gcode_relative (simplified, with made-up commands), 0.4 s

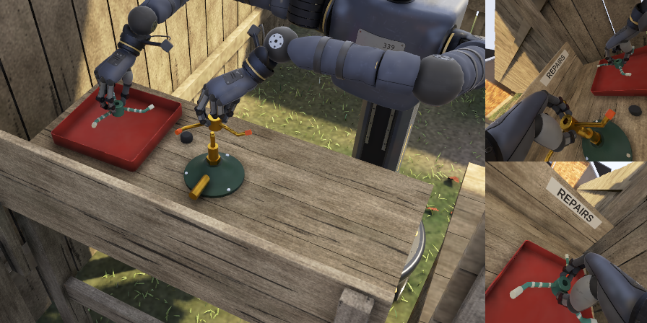R 535 -516 88, 21 -1 -98, 98 -4 21, 25, tips 14 26 124, 24 66 126, 6 65 125, -10 43 56, -22 42 51. L 528 -203 189, 17 -12 -98, -78 59 -21, 26, tips 15 -25 124, 24 -66 125, 6 -66 125, -10 -43 56, -22 -41 51. Camera 1260 359 980, -59 -39 -71, -56 83 1

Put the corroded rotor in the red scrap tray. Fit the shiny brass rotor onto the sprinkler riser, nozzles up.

T1 G91 G1 X-0.5 Y-5.8 Z-10.3 A0.0 B0.0 C0.0 S10.0
T2 G91 G1 X0.5 Y-7.5 Z-7.2 A0.5 B0.1 C-1.5 S10.7
